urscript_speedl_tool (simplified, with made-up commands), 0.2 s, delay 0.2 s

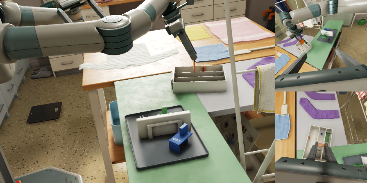R 171 483 1140, 41 91 -5, -11 -1 -99, 29. L -227 337 1213, 56 62 -54, -75 10 -66, 128. Camera 627, -6 48 87, 99 11 0

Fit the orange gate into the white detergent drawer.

right: speedl(in_tool([0.015, -0.050, 0.038, -0.05, 0.01, 0.04]), a=5)
right: rq_move(217)
left: speedl(in_tool([-0.001, -0.001, -0.001, 0.00, 0.00, 0.00]), a=5)
left: rq_move(0)
